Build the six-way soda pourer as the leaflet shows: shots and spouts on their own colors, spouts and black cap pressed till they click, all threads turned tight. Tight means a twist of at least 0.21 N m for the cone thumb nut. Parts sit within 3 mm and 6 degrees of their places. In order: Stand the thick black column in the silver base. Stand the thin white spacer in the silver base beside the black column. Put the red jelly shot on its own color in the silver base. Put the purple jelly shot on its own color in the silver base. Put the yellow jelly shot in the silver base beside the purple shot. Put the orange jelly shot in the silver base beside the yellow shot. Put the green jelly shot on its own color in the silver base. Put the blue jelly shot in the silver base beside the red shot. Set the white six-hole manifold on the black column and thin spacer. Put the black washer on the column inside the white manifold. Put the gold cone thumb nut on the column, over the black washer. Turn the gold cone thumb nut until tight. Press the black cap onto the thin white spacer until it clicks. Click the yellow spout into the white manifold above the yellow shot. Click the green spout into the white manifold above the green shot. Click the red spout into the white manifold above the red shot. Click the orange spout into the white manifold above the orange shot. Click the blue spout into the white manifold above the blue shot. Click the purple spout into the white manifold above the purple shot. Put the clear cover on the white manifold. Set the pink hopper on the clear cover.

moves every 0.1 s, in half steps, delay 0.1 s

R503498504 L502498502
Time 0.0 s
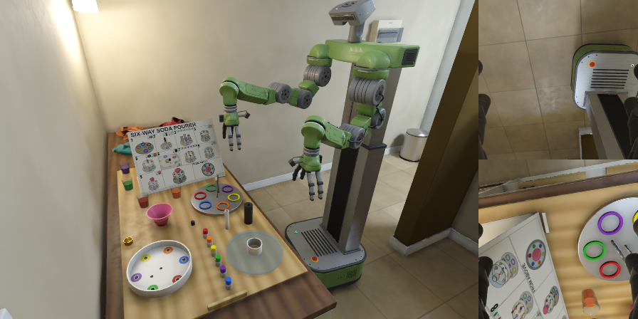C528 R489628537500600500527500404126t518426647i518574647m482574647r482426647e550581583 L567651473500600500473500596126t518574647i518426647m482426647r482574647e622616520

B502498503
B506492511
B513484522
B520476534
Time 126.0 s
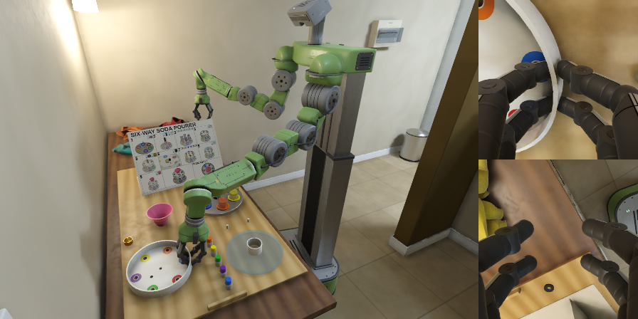C528 R443635648500600500599500488041t519471647i518529647m482529647r482471647e512593620 L458675404483598495595517526000t519504645i518492646m482492646r482505645e526603458

hold
hold
L502496500
hold
L504496501
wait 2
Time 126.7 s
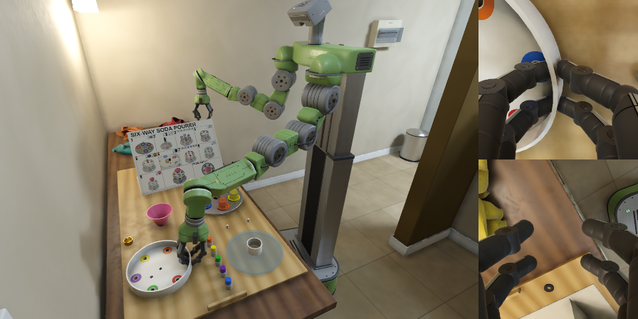C528 R443635648500600500599500488041t519471647i518529647m482529647r482471647e512593620 L458674404483598495595517526000t519504645i518492646m482492646r482505645e526602458

L502470502e500496500
L501440506500504500500e500486502
L501422518500518498500m500550453e499480508
L501416532497532496500
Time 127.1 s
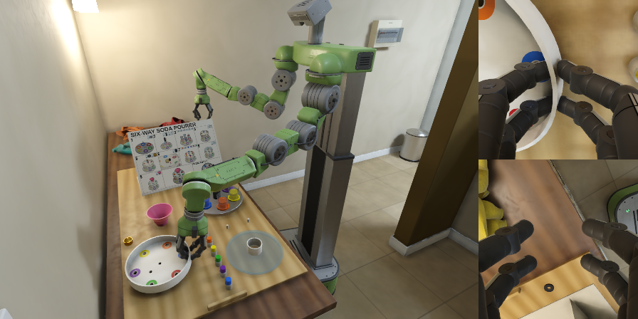C528 R443635648500600500599500488041t519471647i518529647m482529647r482471647e512593620 L458666405484599495596517524000t519504645i518492646m482492646r482505645e527602459

L501420544497546494500
L499426555497558492500
L497442559496564490500
L499456559498564490500
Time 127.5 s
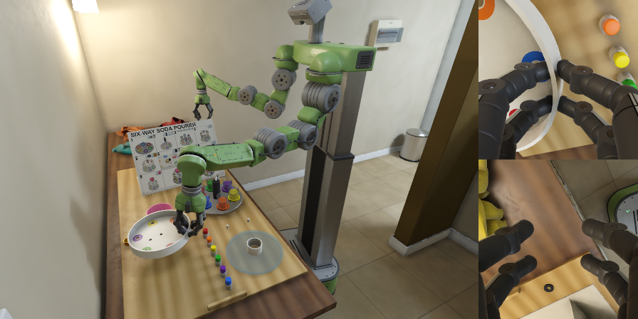C528 R443635648500600500599500488041t519471647i518529647m482529647r482471647e512593620 L458650415488599498599512488000t519504645i518492646m482492646r482505645e526597463

L499466561501564492500
L499470559501564494500
L499472559503564493500
L499470559503564493500
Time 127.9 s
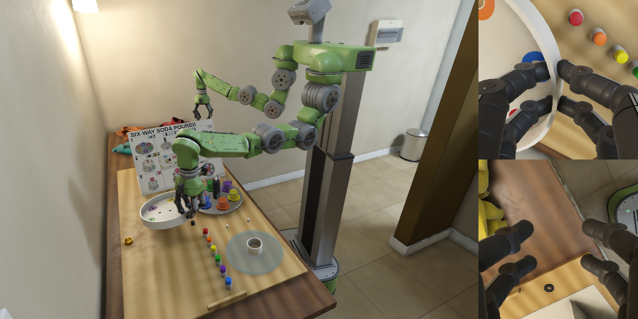C528 R443635648500600500599500488041t519471647i518529647m482529647r482471647e512593620 L457644427494600501582505444000t519504645i518492646m482492646r482505645e525595468

L499470559503564495500
L499472561505564495500
L499472561507564495500
L501472559507564495500t498466473m501550452r501453457
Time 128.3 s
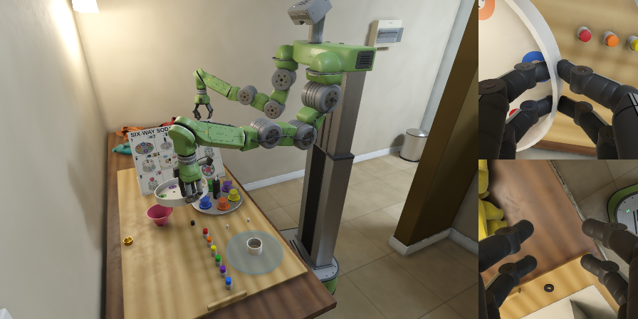C528 R443635648500600500599500488041t519471647i518529647m482529647r482471647e512593620 L457638440500600505547504412000t519504645i518492646m482493646r482505645e523592473

L501478557508564497500
L499484557510562496500
L501494557512562496500
L499500559512562498500
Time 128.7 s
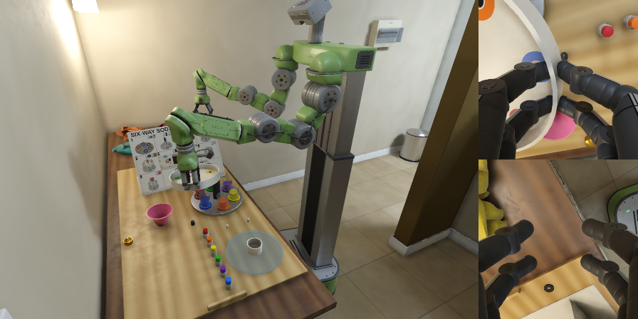C528 R443635648500600500599500488041t519471647i518529647m482529647r482471647e512593620 L456634453506599508501508400000t519504645i518492646m482493646r482505645e522588478

L501506559512562500500
L501508557514562500500
L501510557514562500500e487508518
L500512553514560500500e485510519
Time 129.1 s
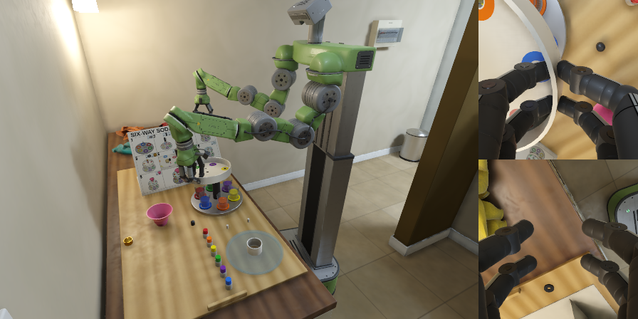C528 R443635648500600500599500488041t519471647i518529647m482529647r482471647e512593620 L456636466512599512456516412000t519504645i518492646m482493646r482505645e520589483

L501518544512550500500
L501518534510536500500
L503512520508520499500
hold
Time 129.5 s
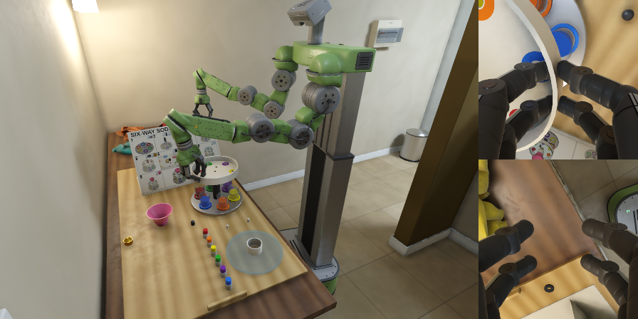C528 R443635648500600500599500488041t519471647i518529647m482529647r482471647e512593620 L455640475517597515429522433000t519504645i518492646m482492646r482505645e519592487

hold
hold
hold
hold
L504498497i501549454m501550451r501454458
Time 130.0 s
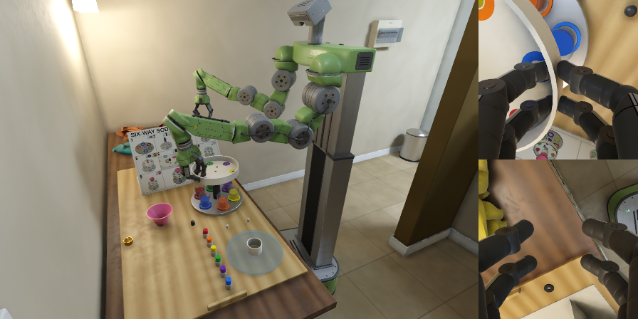C528 R443635648500600500599500488041t519471647i518529647m482529647r482471647e512593620 L455640475517597515429523434000t519504645i518492646m482493646r482505645e518592487

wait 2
L504498499
hold
L504500499
L504506497500502502500
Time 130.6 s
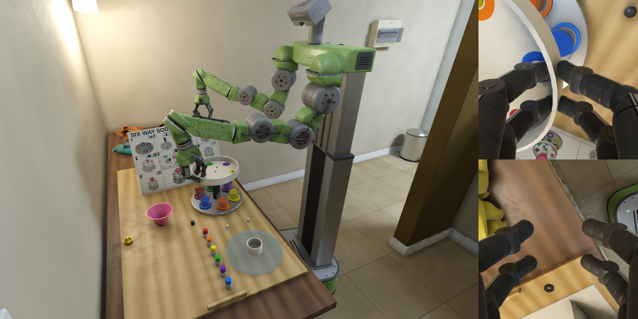C528 R443635648500600500599500488041t519471647i518529647m482529647r482471647e512593620 L455640475516597515429523433000t519504645i518492646m482493646r482505645e519592487

L503514495499504506500
L503516495
L504516497e504510499
L504514499e502502500
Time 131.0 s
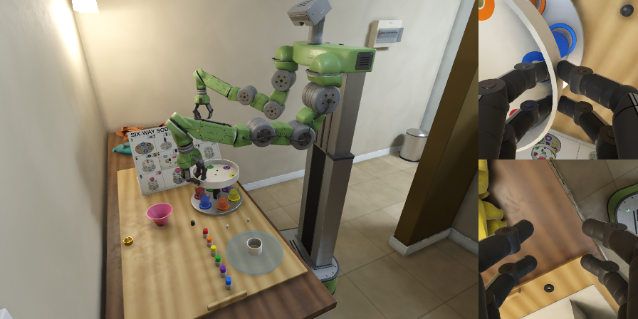C528 R443635648500600500599500488041t519471647i518529647m482529647r482471647e512593620 L455643474514598514427520435000t519504645i518492646m482493646r482505645e520596487

L502514500e500504500
L502514500e500506498
L502514498e500504498
L504514499e500504498
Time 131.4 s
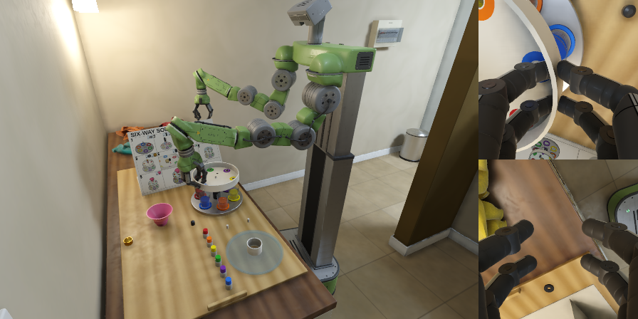C528 R443635648500600500599500488041t519471647i518529647m482529647r482471647e512593620 L455648474514598514427520435000t519504645i518492646m482493646r482505645e520598487

L504512499e500504498
L502506500e500502498
Le498500498
hold
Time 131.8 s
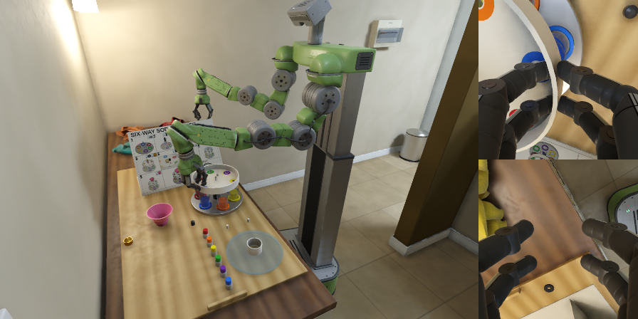C528 R443635648500600500599500488041t519471647i518529647m482529647r482471647e512593620 L455650474514598514427520435000t519504645i518492646m482493646r482505645e520599487

L504498499
Rt500499500i500501500
Rt500493502i500507502m500506502r500494502
Rt500479504i500521503m500521503r500479504
Rt500468502i500535501m500535501r500465502 Lt499466474i501549454m501550450r501454459
Rt500464498i500537498m500537498r500463498
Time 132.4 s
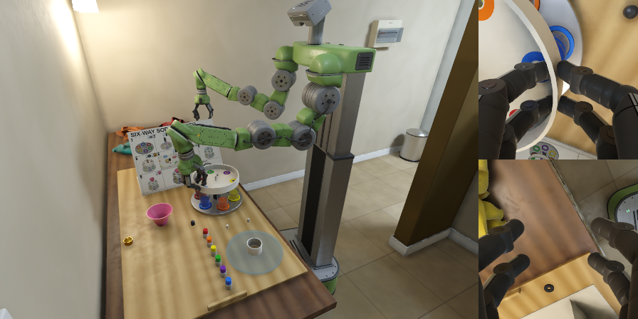C528 R443635648500600500599500488082t519451651i518549650m482549650r482451651e512593620 L455650474514598514427520435000t519504645i518492646m482493646r482505645e520599487

Rm500525496r500475496
Rt500487497i500512497
Rt500496498
Rt500499499
